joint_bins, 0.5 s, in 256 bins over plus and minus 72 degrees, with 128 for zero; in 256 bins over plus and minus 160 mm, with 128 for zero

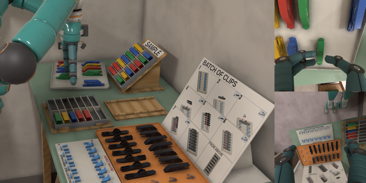R joints 130 88 -62 114 124 -112 -26, 382 -255 1113, 0 0 -100, 0 100 0, 126, tips 0 -75 146, 12 74 147, -12 74 147. L joints 117 110 -105 115 -81 72 -68, 407 446 848, 0 0 -100, -8 -100 0, 21, tips 0 20 130, 12 -18 131, -12 -18 131. Torso joints 389. Base. Camera 313 -1398 1545, 21 89 -40, 98 -20 5

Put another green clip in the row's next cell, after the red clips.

128 128 128 128 128 128 128 255 128 128 128 128 128 128 128 128 128 124 125 126 127 127 122 127 42 128 128 128 128 128 128 128 128 128 128 128 128 128
